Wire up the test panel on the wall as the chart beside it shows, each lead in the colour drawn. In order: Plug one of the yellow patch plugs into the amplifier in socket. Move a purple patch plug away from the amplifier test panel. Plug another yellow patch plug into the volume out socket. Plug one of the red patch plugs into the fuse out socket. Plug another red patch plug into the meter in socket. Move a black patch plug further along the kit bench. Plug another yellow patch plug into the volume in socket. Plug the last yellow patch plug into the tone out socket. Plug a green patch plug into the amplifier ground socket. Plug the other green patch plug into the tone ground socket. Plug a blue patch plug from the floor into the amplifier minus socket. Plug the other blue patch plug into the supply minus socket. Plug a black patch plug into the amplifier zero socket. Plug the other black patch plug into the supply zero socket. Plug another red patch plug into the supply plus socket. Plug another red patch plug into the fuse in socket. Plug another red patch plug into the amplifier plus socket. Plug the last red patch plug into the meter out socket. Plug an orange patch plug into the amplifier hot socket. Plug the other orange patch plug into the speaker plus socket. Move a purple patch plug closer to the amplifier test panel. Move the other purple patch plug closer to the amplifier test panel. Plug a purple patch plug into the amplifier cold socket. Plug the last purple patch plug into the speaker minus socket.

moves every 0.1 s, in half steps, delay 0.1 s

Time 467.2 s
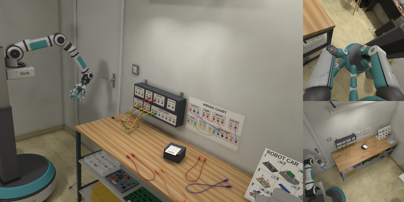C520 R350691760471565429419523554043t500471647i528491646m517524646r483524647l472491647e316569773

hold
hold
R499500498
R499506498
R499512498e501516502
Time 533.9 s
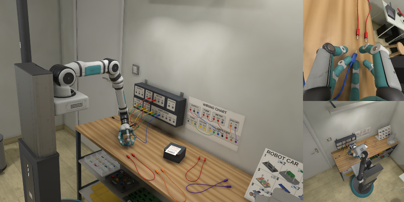C520 R478725637521564426403523493040t500464646i534489646m521529647r501511644l492490646e441591652

R499506496
hold
hold
hold
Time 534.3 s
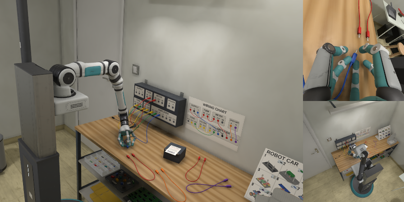C520 R478727636521564426403524493040t500464646i534489646m521529647r501511644l492490646e441592652

Rt500508500i493502500m495494500r494509500l490497500
hold
Rr494509500l490497500
Rr493509499l489497499
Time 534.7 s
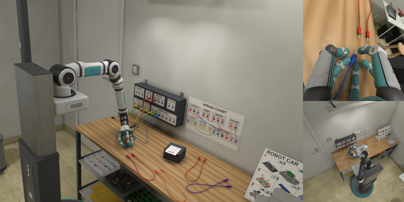C520 R478726636521564426403524493035t500471646i529491647m517524647r498517643l488489643e441592652

Rr492508499l489498499
Rr491507499l489499499
Rr490506499l486499501
hold
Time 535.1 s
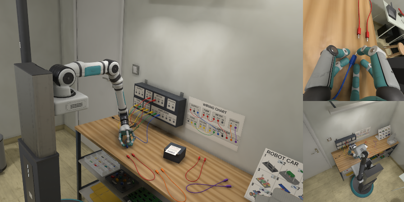C520 R478726636521564427403524493036t500472646i528491646m516523647r495520637l485488638e441591652

R500504500
hold
hold
hold
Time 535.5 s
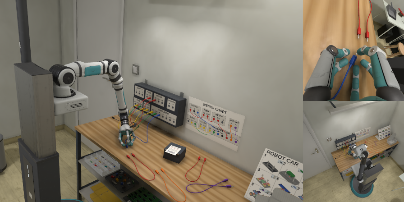C520 R478726636521565427403524493037t500472646i528491646m516523647r494521636l483487638e441591652

hold
R500482500t500499500m501500500r486507511l486503509
R502456506r487506511l488503509
R508434521l493503506
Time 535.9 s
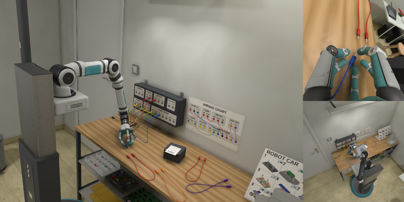C520 R479721638521565427403524493044t500471646i528491646m517523647r483527645l472489645e440587652

R511426534r499498502l500502502
R512438536r501496500
R510456526
R507476512r501498500
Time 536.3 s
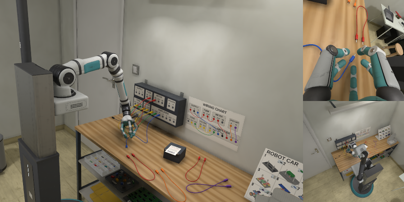C520 R481708645521564427403524493043t500471646i528491646m517523647r482524647l471491647e438578652

hold
hold
hold
hold
R496512489500504500500
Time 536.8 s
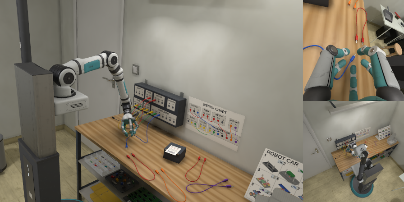C520 R481707646521564426403524493042t500471646i528491646m517523647r482524647l472491647e438578652

R492526478500510500500
R488540468500516500500
R484548463500520500500
R485546467502518499500
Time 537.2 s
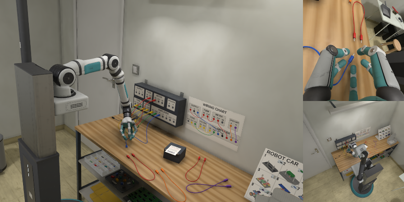C520 R479716640513564424403524504042t500471646i528491646m517523647r482523647l472491647e441585651

R490540474502514499500
R496532482
R498524488
R500516494500500500500
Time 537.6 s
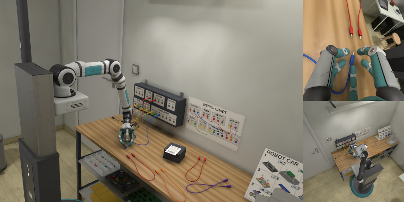C520 R477723636508564424403524510042t500471646i528491646m517523647r483523646l472491647e443591650

R500510496
R500508496l498500500
R500506494r496502501
Rr494503502l495500501
Rr493503502l494501502
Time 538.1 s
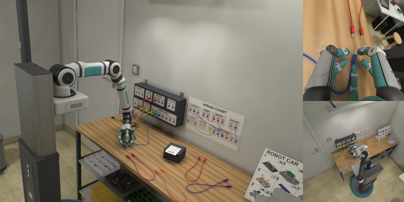C520 R477724636508565424403524510040t500471646i528491646m517523647r487522645l476491645e443592650

Rr492503502l493501502
R500496494r492504503l492501502
R499488492r491504503l492501502
R496486489r492504503l493500502
R493488488l498500501
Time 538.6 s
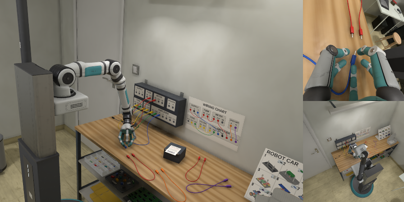C520 R477723635508565424403524510043t500471646i528491646m517523647r481524647l470492647e443590650

R492496486l502499499
R495506487r499502500l504500499
R496514491r503499499
R498516494r503499499
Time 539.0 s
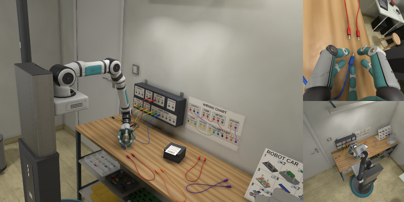C520 R476723633508564424403524510044t500471646i528491646m517523647r480525647l471491647e444590650

R499512496r501500500l501500500
hold
Rr497502501l497501501
Rr495502502l496501501
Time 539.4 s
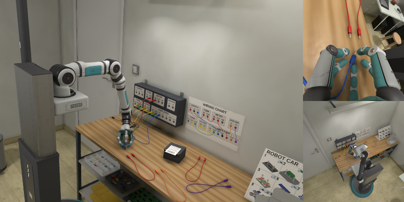C520 R476724633508565424403524510040t500471646i528491646m517523647r486522646l476490646e444590650

R499506492498500501500l495502501
R500504494r494503502l494502501
R500492494r493503502l493502501
R498482494497498499500
R495478493497494499500
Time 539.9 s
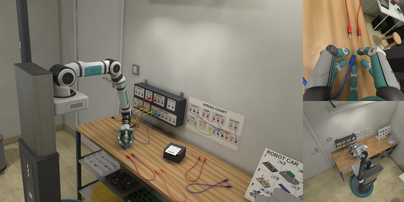C520 R476723633508565424403523510043t500471646i528491646m517523647r482524647l471492646e443588650

R490480491498490501500r501500499l501499500
R493488492500492500500r503499499
Rl503499500
hold
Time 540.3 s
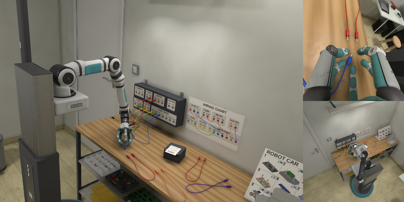C520 R474720632512564424403524505043t500471646i528491646m517523647r482525647l471491647e442585650

Rl501500500
R499498498
hold
R499502498
R500508496
R502512495
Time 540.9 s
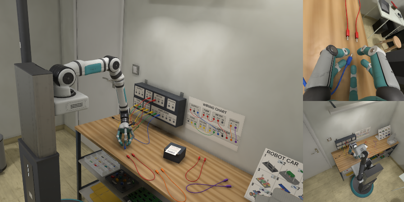C520 R474720632512564424403524505043t500471646i528491646m517523647r483524647l472491647e442586650

R502518493500502500500
R500518494
R500512496
R499508496
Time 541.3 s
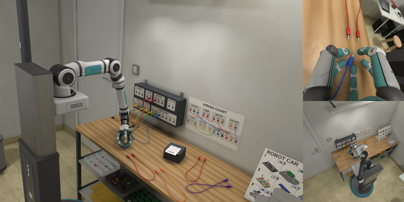C520 R475724631511564424403524506042t500471646i528491646m517523647r485524646l474491646e443589650

Rr497500501
R500506494r496501501l496501501
Rr494501501l495501501
Rl494502502
Rt500493500i507498500m504506500r503489500l510506500
hold
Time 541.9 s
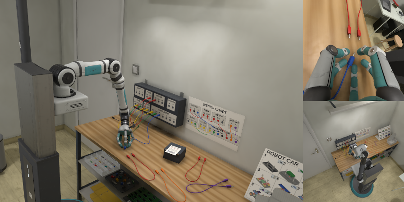C520 R475724632511565425403524506041t500469647i528491646m518524647r487522646l477491646e443589650

Rt500494500r503491501l509505500
Rr500495501l504505500
Rr499495500
Rr500494500l504506500
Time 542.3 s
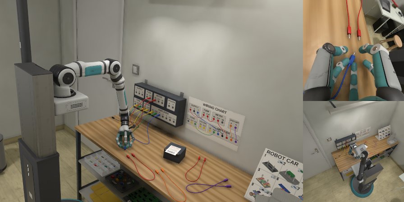C520 R475725631511564424403524506045t500464647i534489646m521529647r490516648l483493648e443590650

hold
hold
hold
hold
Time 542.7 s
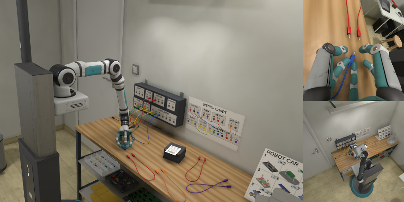C520 R475725631512564424403524505044t500464647i534489646m521529647r492516649l483493649e443590650

Rr510482489l518507490
Rr511481488l519508489
Rr508483490l516509490
Rr498489496l508512494
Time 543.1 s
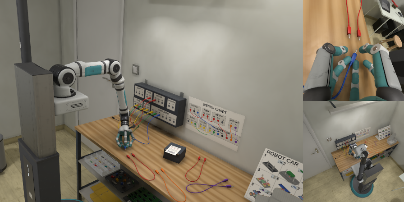C520 R475725631512564424403524505039t500464647i534489646m521529647r503510643l492490646e443590650

Rr494491498l507512494
Rr493491499l508511494
Rr493491498
hold
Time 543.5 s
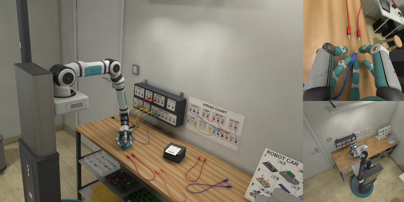C520 R475725631512564424403524505040t500464646i534489646m521529647r502511644l492491646e443590650

hold
hold
hold
R499484498
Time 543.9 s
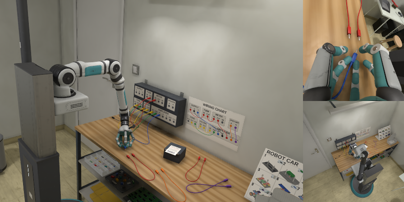C520 R475725631512564424403524505040t500464646i534489646m521529647r501512644l492491646e443590650

R499468498
R501452497
R501442497
R499440498
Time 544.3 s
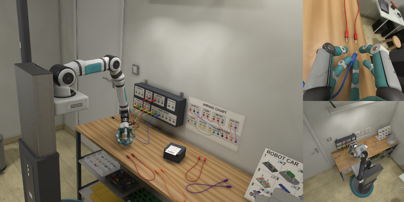C520 R475715631512564424403524505040t500464646i534489646m521529647r501512644l492491646e442580649

R499444498
R499458498
R499472498
R499486496
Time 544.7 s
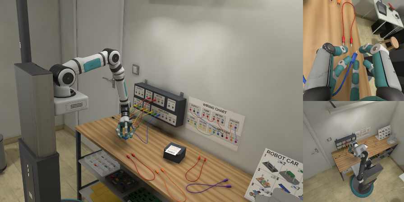C520 R475706631512564424403524505040t500464646i534489646m521529647r501512644l492491646e441572648

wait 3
R501498497
hold
hold
R501500497
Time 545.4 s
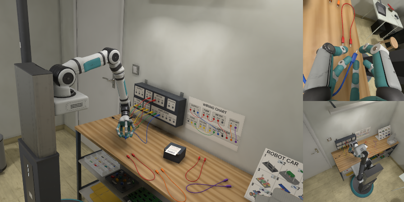C520 R475706631512564424403524505040t500464646i534489646m521529647r501512644l492491646e441571648

hold
hold
hold
R500486504500494500500
R500472511500486500500
